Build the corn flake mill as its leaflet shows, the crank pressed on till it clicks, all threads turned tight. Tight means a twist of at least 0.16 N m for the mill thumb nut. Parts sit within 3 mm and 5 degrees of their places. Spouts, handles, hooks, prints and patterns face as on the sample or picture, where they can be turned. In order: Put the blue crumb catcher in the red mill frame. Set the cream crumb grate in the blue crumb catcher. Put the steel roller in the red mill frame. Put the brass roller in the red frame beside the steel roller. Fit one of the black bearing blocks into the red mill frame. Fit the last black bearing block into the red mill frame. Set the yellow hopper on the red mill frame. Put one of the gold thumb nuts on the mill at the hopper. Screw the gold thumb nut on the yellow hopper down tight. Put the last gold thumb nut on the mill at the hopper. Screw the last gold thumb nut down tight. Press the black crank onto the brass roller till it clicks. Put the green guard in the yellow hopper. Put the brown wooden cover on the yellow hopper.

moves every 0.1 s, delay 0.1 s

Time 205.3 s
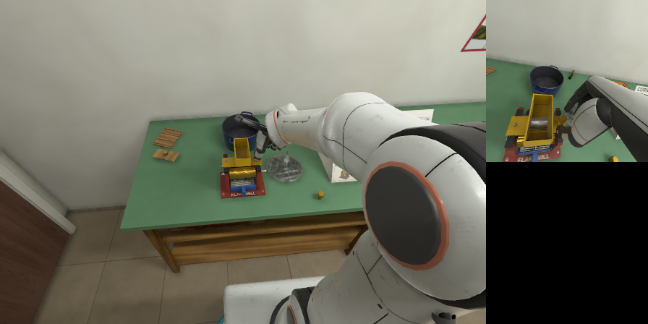C548 R519647395474596509533500594022t521536676i521597678m509562605r486557594l469556584e540533269 E495548

R517479497500497499500t501498500i500502500
R525489495500494498500
R530500492499492497500
R531511490499491496500
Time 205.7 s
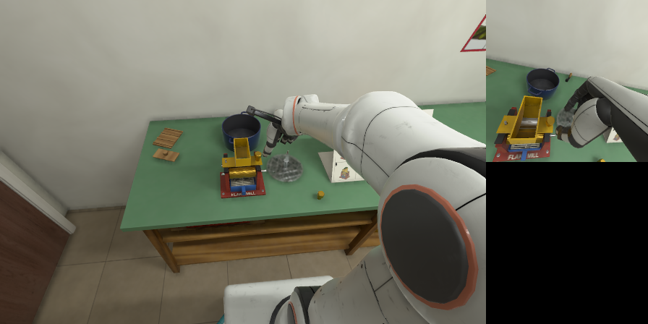C548 R529641393476597507526500597025t521534676i522599678m509562605r486557594l469556584e541533263 E495548

R529516490499490496500
R529520490499490496500
R530520489500490495500
R530520488500489495500
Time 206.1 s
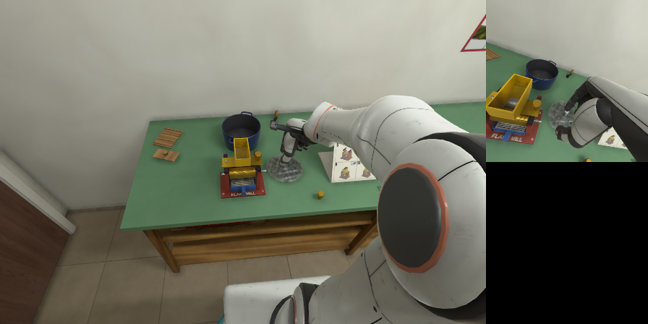C548 R542649388481598503511499599025t522534676i522599678m509562605r486557594l469556584e541533266 E495548

R531522488500489495500
R533524488500488495500
R535524487500488494500
R538526486500487494500
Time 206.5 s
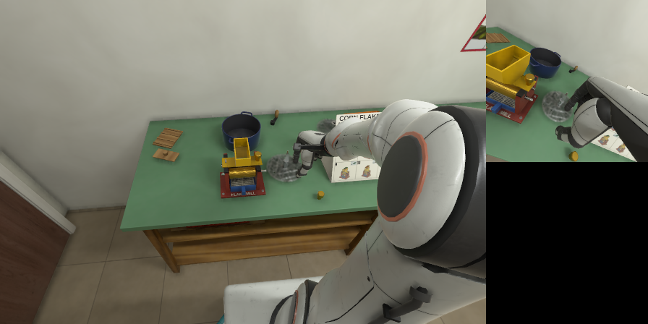C548 R555658384487599500496499600025t522534676i522599678m509562605r486557594l469556584e543533271 E495548

R540528484501486494500
R539527485501486493500
R535524486501488494500
R526518489501491495500
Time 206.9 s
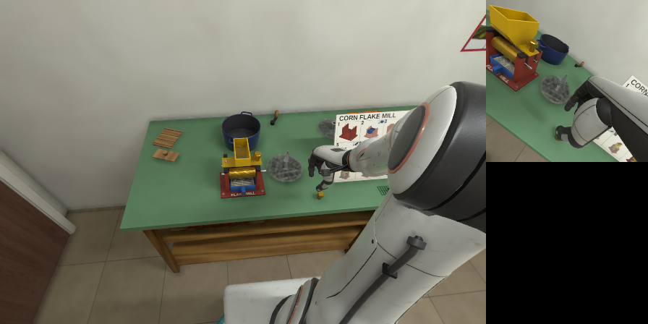C548 R574671377496600500474499596025t522534676i522599678m509562605r486557594l469556584e552536282 E495548

R516512493500494497500
R508506496500496498500
R504502498
hold
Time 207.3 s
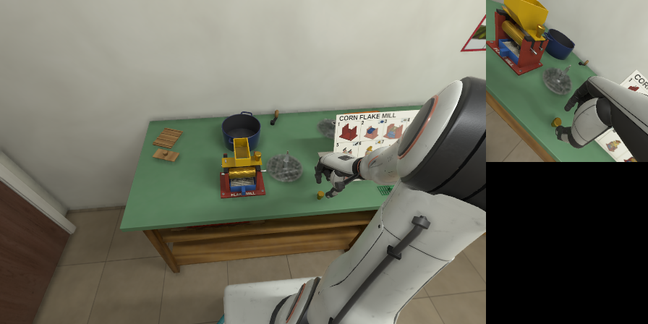C548 R579674375499600501467499595025t522534676i522599678m509562605r486557594l469556584e555537285 E495548

hold
hold
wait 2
R499499500
hold
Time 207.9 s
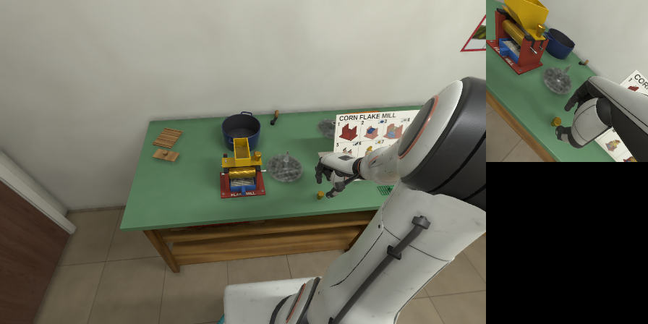C548 R579674375499600501468499595025t522534676i522599678m509562605r486557594l469556584e555537285 E495548

hold
hold
R500501500
R500504500
R500508499500500499500
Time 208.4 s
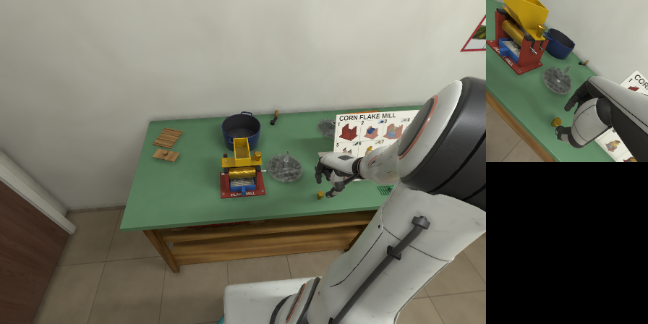C548 R579674375499600501468499595025t522534676i522599678m509562605r486557594l469556584e555537285 E495548

R499511499
R499513499
R499514500
R500513500500500500500
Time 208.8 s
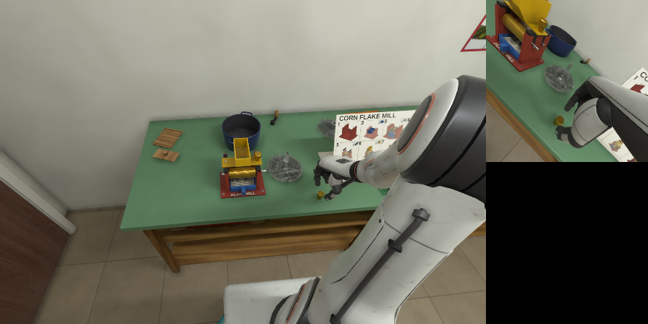C548 R579679375500600500467500595025t522534676i522599678m509562605r486557594l469556584e557538288 E495548

R500512499t500502500i500498500
R500507499t500508500i500492500
R500504499t500511500i500489500
Rt499511500i500488500
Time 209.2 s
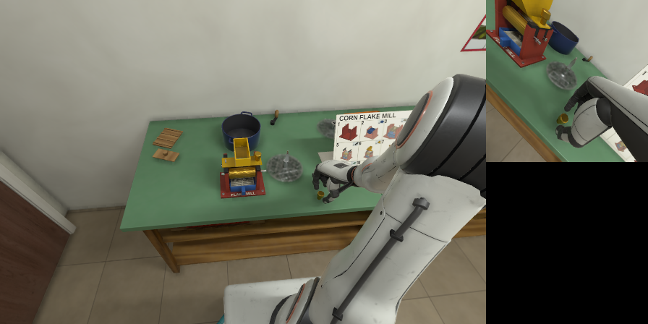C548 R579684375500600500467500595022t522536676i522597678m509562605r486557594l469556584e559540291 E495548

Rt500510500i501490500
Rt500500499i500498499l501500500
Rt501506498i501493497m500500497r500501497l501500497
Rt502512496i502487495m500499495r500500496l501501496
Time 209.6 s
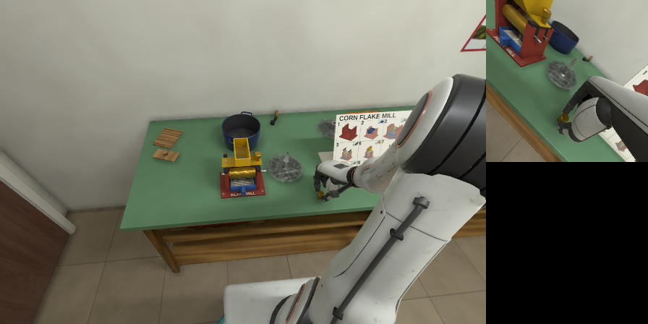C548 R579685375500600500467500595010t521544677i522588678m509562605r486557593l470556584e559540292 E495548

Rt502514496m500500495r500500496
Rt501516496i502486496m500500495r500500496l501501496
Rt501515496m500500496r500500496
Rm500500496r500501496l501501497
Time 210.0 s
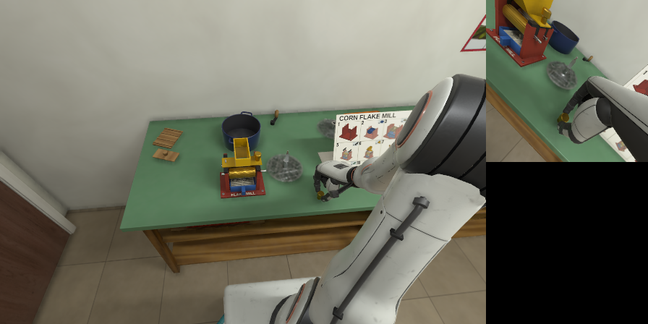C548 R579685375500600500467500595008t522545676i522586677m509562599r486557589l470557580e559540292 E495548

Rm500500496r500501496l500501497
Rm500500496r500501496l500501497
Rm500500496r500501496l500501497
Rm500500496l500501497
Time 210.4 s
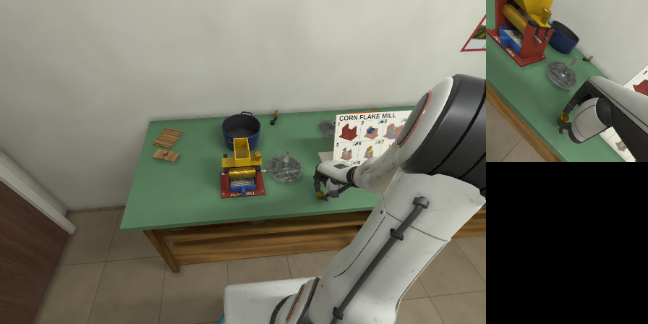C548 R579685375500600500467500595008t522545676i522587678m510562594r486558583l469558575e559540292 E495548

Rm500501497r499502498
hold
R500497500m499501498r499502498
R500493500
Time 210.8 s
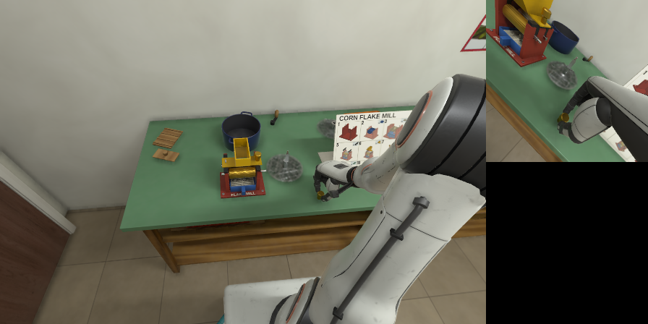C548 R579685375500600500467500595008t522545676i522587678m510563590r486559581l469559573e559540292 E495548

R499486500
R498479499
R496470499
R494462500
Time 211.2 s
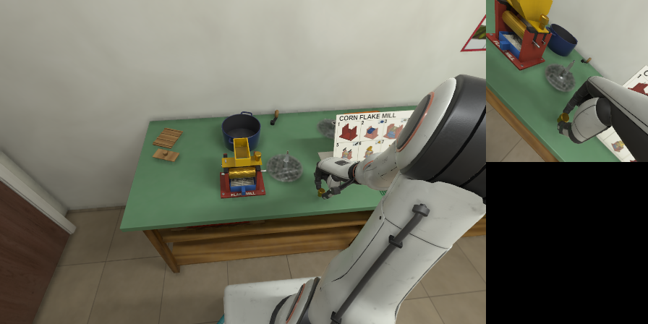C548 R578678375500600501468500595008t522545676i522587678m509564589r485560580l469559572e555537285 E495548

R491455502
R489450502499499500500
R486448502
R485447503
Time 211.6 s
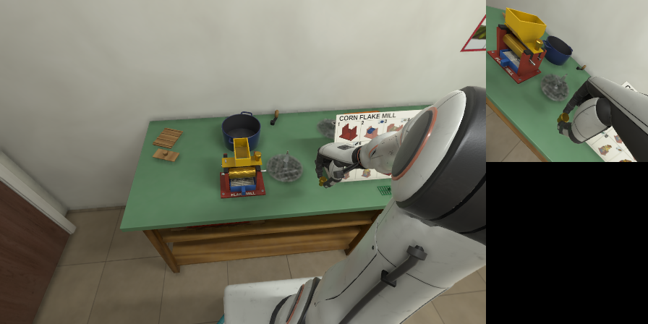C548 R574658376501600501467500594008t522545676i522587678m509564589r485560580l469559572e546534272 E495548

R484447503500499501500
R483447503500498501500
R480449503
R477450505499499500500
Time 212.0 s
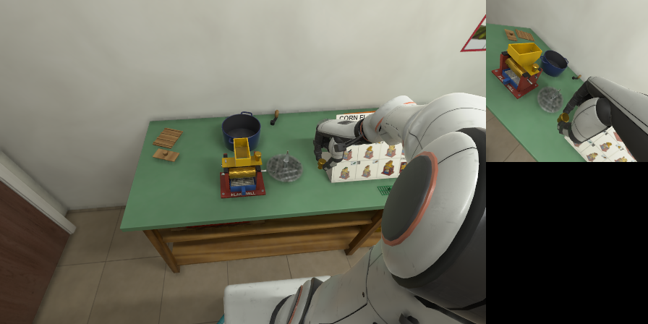C548 R568638377501600501466499594008t522545676i522587678m509564589r485560580l469559572e541533263 E495548

R473454505499498500500
R469458506499498501500
R462466507500498501500
R456476508500498501500
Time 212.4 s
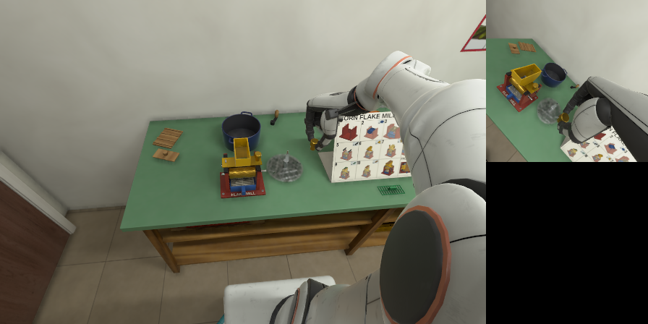C548 R557618379501600500464500593008t522545676i522587678m509564589r485560580l469559572e538534255 E495548

R451486509500497501500
R449494510500497501500
R447499511500497501500
R447502510500497501500
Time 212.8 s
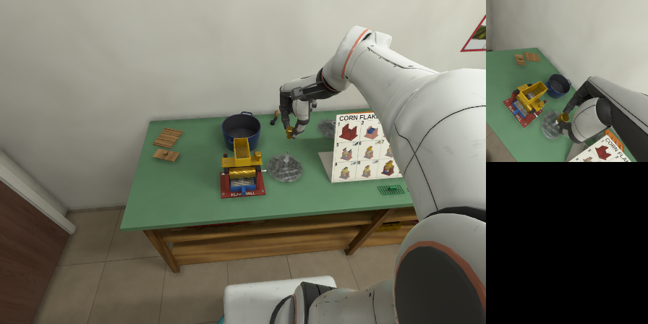C548 R536611383501600500461501592008t522545676i522587678m509564589r485560580l469559572e539534253 E495548

R447507509500497501500
R449511509501498501500
R453519509501498501500
R457528508501497501500
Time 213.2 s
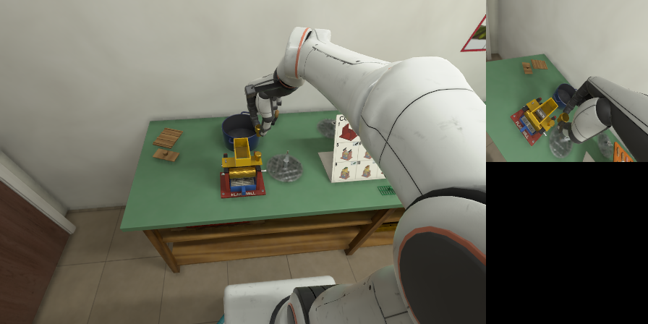C548 R513614387502600499458502591008t522545676i522587678m509564589r485560580l469559572e542533258 E495548

R461536507
R464539506501498502500
R470540505
R476541504501499501500
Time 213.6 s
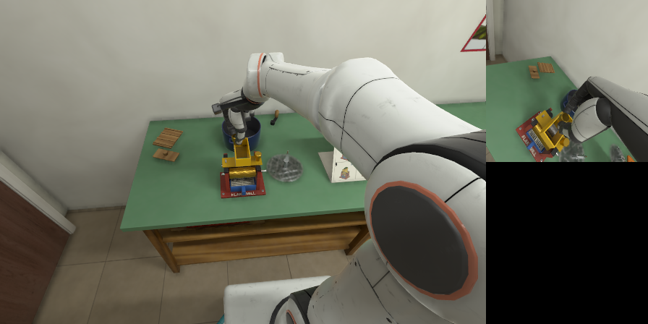C548 R494630390502600499454502589008t522545676i522587678m509564589r485560580l469559572e539533271 E495548

R484535502
R491529501
R497519500
R501510499
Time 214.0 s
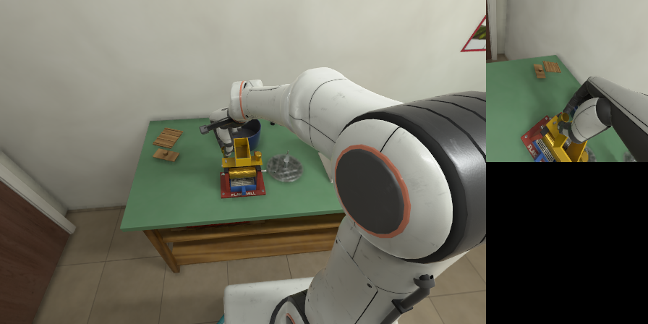C548 R487643392502600499453501588008t522545676i522587678m509564589r485560580l469559572e537534277 E495548

R502504499
hold
hold
hold
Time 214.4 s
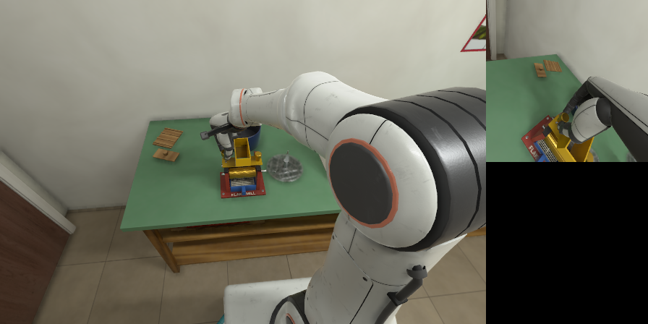C548 R487646392501600500454501589008t522545676i522587678m509564589r485560580l469559572e536534278 E495548

hold
hold
R502499499
hold
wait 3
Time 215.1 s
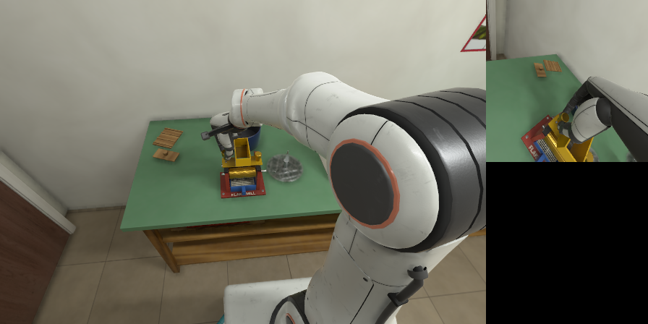C548 R488646392501600500454500589008t522545676i522587678m509564589r485560580l469559572e537534278 E495548

R501500499
R501500499500499500500
R502500498
R502501499
R501503499500500501500
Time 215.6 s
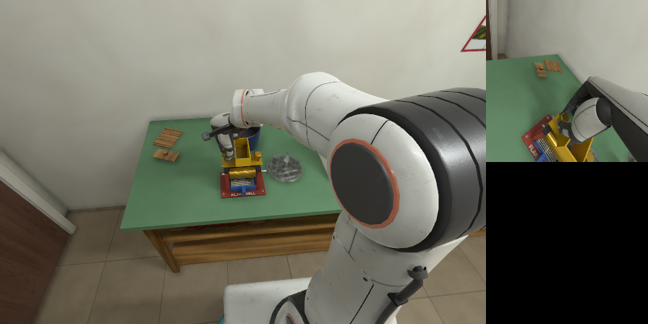C548 R488646391501600500453501588008t522545676i522587678m509564589r485560580l469559572e537534278 E495548

R501504499
R501504499
R501504499
R501505499
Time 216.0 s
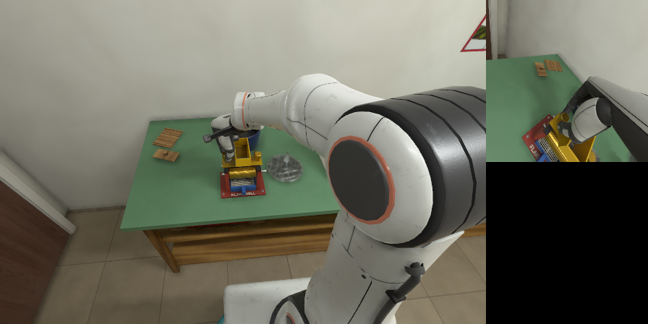C548 R488648391500600500453500588008t522545676i522587678m509564589r485560580l469559572e536534278 E495548

R501504499
R500503499
R500502499
hold
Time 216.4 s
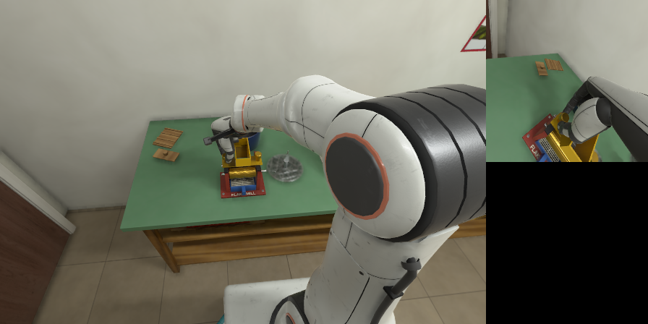C548 R488650391500600500453500588008t522546676i522587678m509564589r485560580l469559572e536535279 E495548

hold
R501500499500505500500
R501500499500510500500
R501500498500513500500
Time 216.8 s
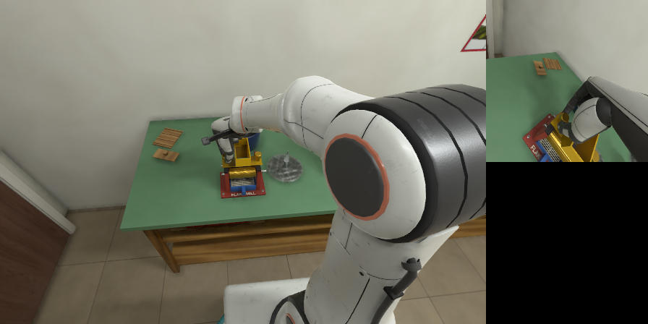C548 R488650391500600500457500590008t522546676i522587678m509564589r485560580l469559572e536535279 E495548

R501500498500514500500
R501500499500514499500
R501500499500515499500
R501500499500515499500
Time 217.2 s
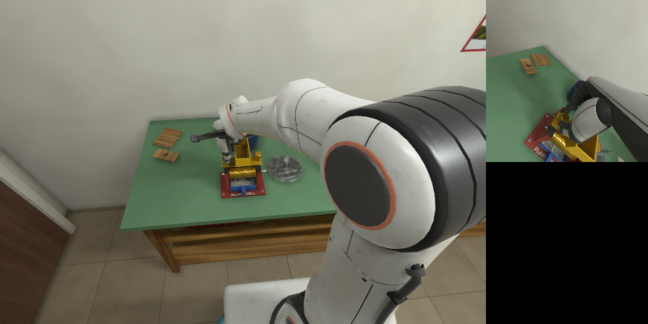C548 R488650391500600500477500597008t521546676i522587678m509564589r485560580l469559572e535534278 E495548

R501500499500512500500t501512497i502487497r500501499
R501500499500508500500t501505499i501495499
Rt500499500i500501500r500499500
R501500499t500499500r500499500
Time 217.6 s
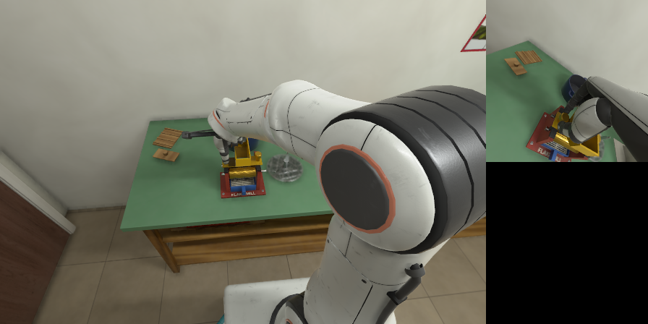C548 R488650391499600500493500600009t521545676i522588678m509564589r486561579l469559572e535534278 E495548

Rt500498500i499501500
Rt500498500i499502500
Rt500496500i500505500m500500501r500500501l500500501
Rt500490500i500511499m500500503r500499502l500499502
Ri500509500m500498510r500498509l501497507
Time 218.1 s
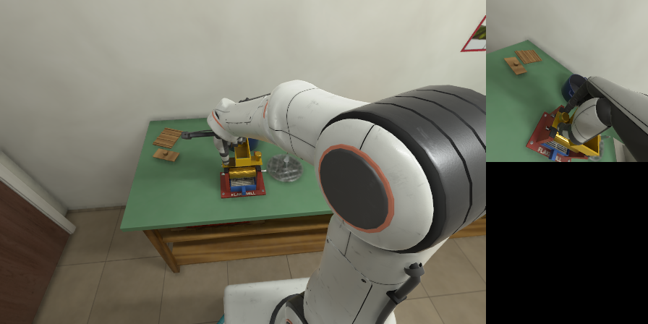C548 R488650391500600500493500600015t521541676i522593678m509564589r486560580l469559573e534535278 E495548

Rm500499506r500498507l501498504
Rm500498511l501498507
Rm500500507r500500503l501499506
Rm500500507r500500503
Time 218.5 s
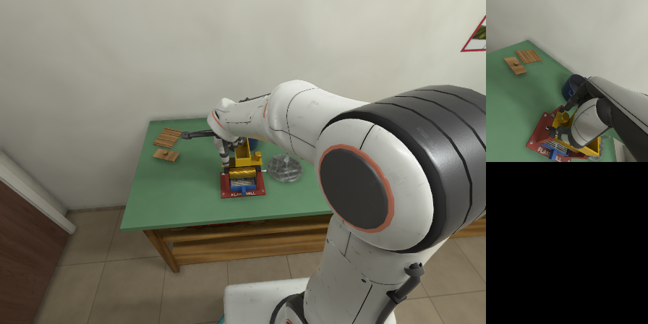C548 R488650391500600500493500600026t521534676i521601678m509561600r486557588l469556580e534535278 E495548

Rr500500503
Rr500500503
R501499499500500498500m500501501r500500503l500500501
R502499500500499496500
R503500500501499492500
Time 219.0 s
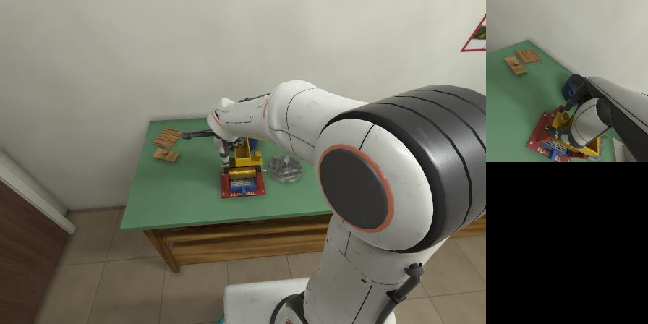C548 R488650391502600500492501600026t521533676i522601678m509562605r486557593l469555584e534535278 E495548

R504501500501499489500m500500501
R503501502501498487500
R503500503502498487500
R502500502502498490500
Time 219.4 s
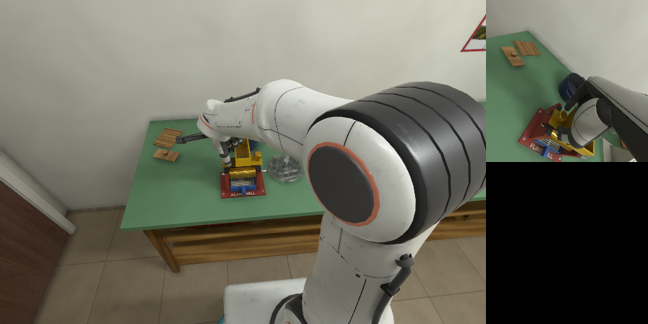C548 R490651392516599501491501600026t521533676i522601678m509562605r486557594l469555585e532535280 E495548

R502500501501499493500
hold
R501500500500500499500
hold
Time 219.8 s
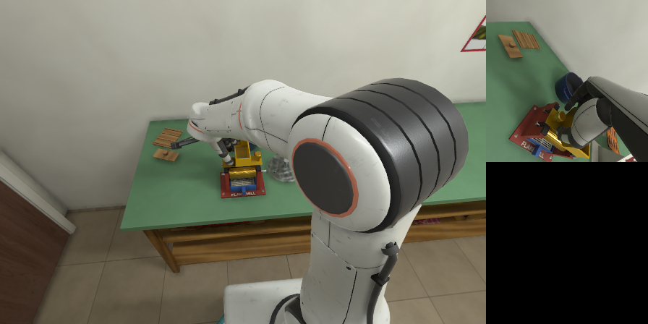C548 R491651393527596503489500599026t521533676i522601678m509562605r486557594l469555585e530536282 E495548

hold
hold
R494499507
R489499513
R491500507500500499500
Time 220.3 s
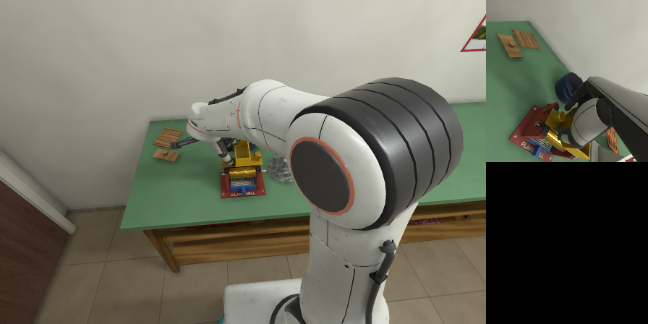C548 R489651395527596503489500599027t521533676i522601678m509562605r486557594l469555585e528537286 E495548

R495499498
R494499497t505505500
R493499500t505505500
R494499502t505506500
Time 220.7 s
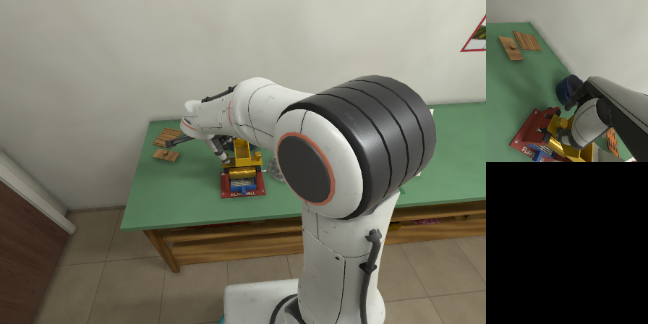C548 R487651395528596503489500599031t519529677i522601678m509562605r486557594l469555585e527537286 E495548

R495499503t504508500
R496500504t503509499
R497500505t502510499
R498500506t501511499
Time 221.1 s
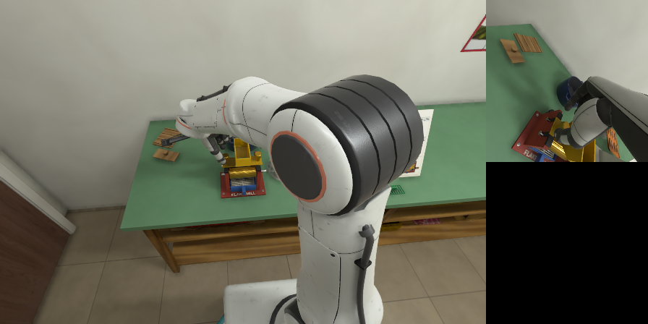C548 R484651396528596503489500599032t523528677i522601678m509562605r486557594l469555585e526538287 E495548

R500500506t499511499
R501500507t497511498
R502500507t494508498
R504500504t492505499
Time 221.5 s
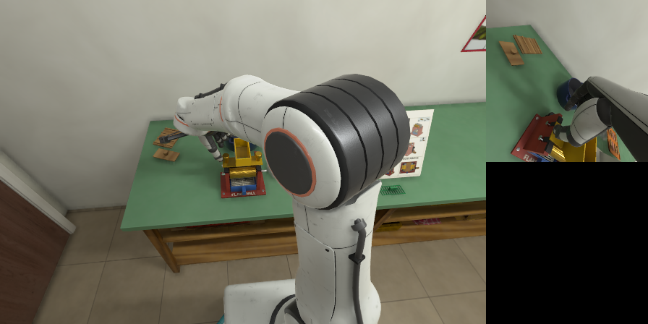C548 R483651399528596503490500599025t528535677i522601678m509562605r486557594l469555585e525538289 E495548

R505500502t491502499
R503500505t490499500
R499500507t488496500
R492499497t488494500
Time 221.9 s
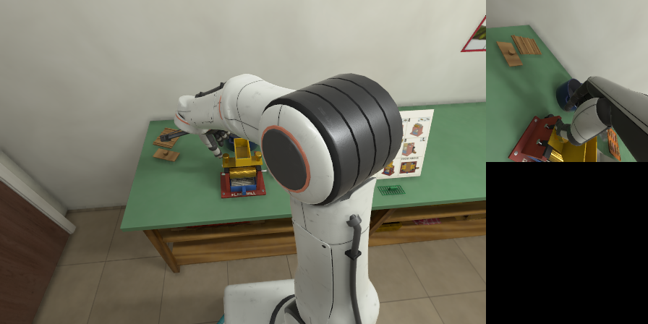C548 R482651401528596503490500599019t525541675i522601678m509562605r486557594l469555585e523539291 E495548

R489498481t492493501
R505498470t496491501
R526499471t499492501
R533499490t504497501
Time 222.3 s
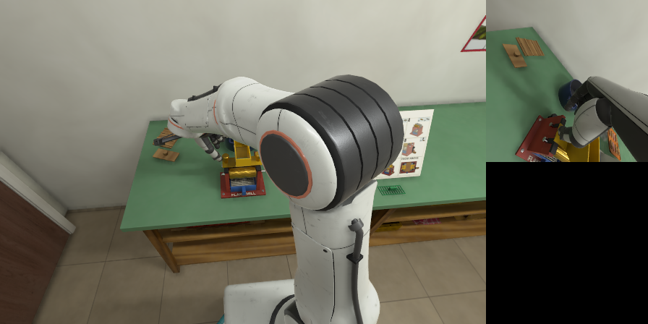C548 R481651395528596503489500599025t515535676i522601678m509562605r486557594l469555585e525538287 E495548

R527499509t506500501
R508500515t505501500
R493500510
R491499501
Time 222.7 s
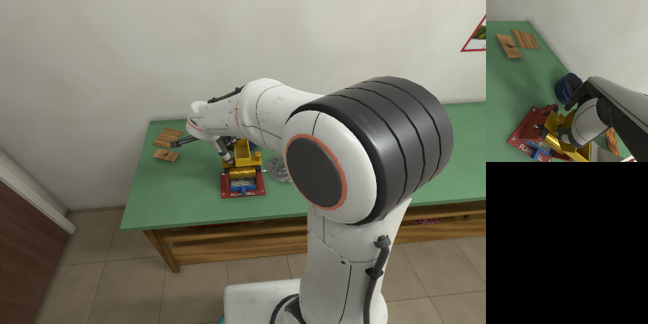C548 R490651396527596503489500599027t520532677i522601678m509562605r486557594l469555585e528537285 E495548

R495498496t504504500
R494498497
R492499500t504506500
R493499502t504507499
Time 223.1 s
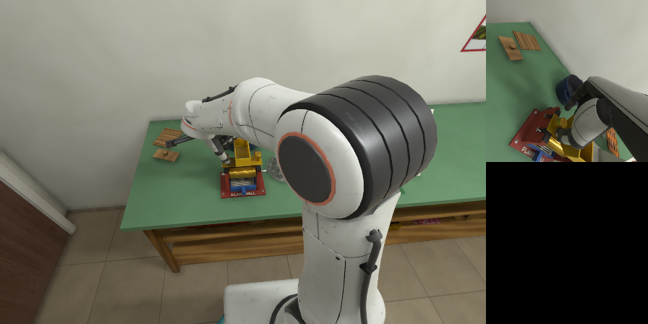C548 R487651396528596503489500599031t519529677i522601678m509562605r486557594l469555585e527537286 E495548

R495499503
R496499504t503510499
R496499505
R498499506t500511498
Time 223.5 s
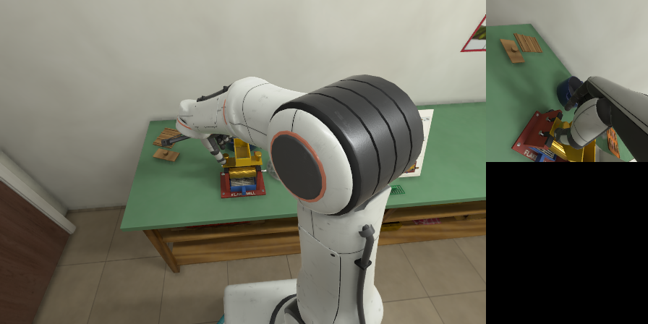C548 R484651396528596503489500599032t524528677i522601678m509562605r486557594l469555585e526538287 E495548

R500500506t498511498
R501500507t496510498
R502500507t494508499
R503500505t492505499
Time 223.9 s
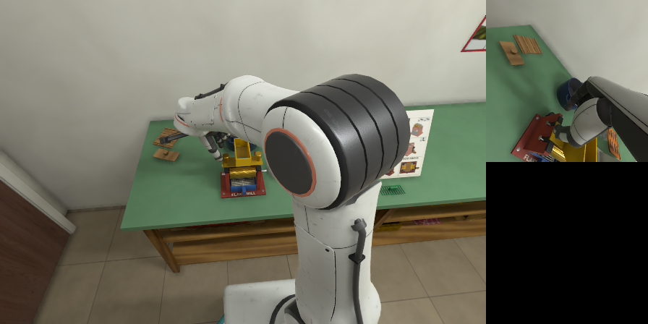C548 R483651399528596503490500599024t528535676i522601678m509562605r486557594l469555585e525538289 E495548

R504499502t491502499
R503499505t490499500
R499499507t488497500
R492499497t488495500
